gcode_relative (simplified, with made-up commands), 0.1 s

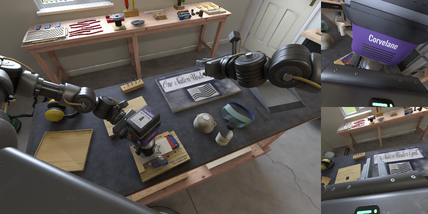R 655 51 331, 63 65 -43, 71 -70 0, 17. L 367 171 150, -20 -94 -26, -98 21 2, 61. Base. Head 20 50. Camera 125 28 668, 60 22 -77, 34 -94 0

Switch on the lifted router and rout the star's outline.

T2 G91 G1 X7.4 Y-0.4 Z13.8 A-0.1 B-0.1 C1.1 S51.2
